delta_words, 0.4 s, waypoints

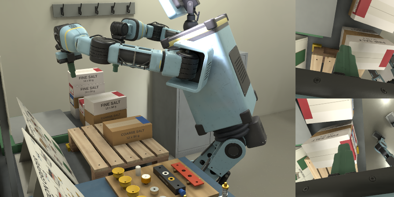R -170 392 1671, -13 99 -9, 86 15 48, 0. L -364 391 1562, 12 99 7, 86 -14 48, 0. Base. Camera 1453, 0 31 95, 100 1 0

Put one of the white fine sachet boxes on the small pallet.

R right 1 up 1 near 1 tipaway 0 L right 1 up 1 near 1 tipaway 0 open 1 B540474441
